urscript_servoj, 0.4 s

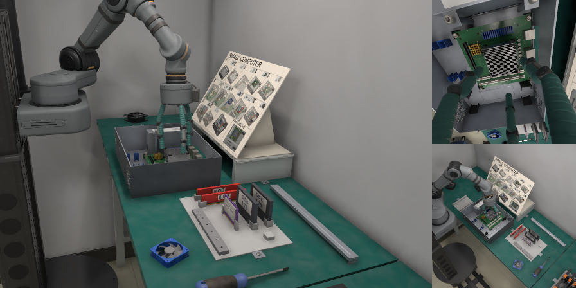R joints -57 104 35 100 -20 46 6, 409 -186 78, 1 -13 -99, 86 51 -6, 89. Torso joints 721. Base. Camera 101 -1214 491, 37 86 -35, 93 -37 5
servoj([-1.0003, 1.8179, 0.6186, 1.7416, -0.3410, 0.7996, 0.1094])
rq_move(77)
set_torso([0.721])
set_base([0.000, 0.000, 0.0000])

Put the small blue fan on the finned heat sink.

servoj([-0.8958, 1.7974, 0.5260, 1.6939, -0.3442, 0.9320, -0.0960])
rq_move(90)
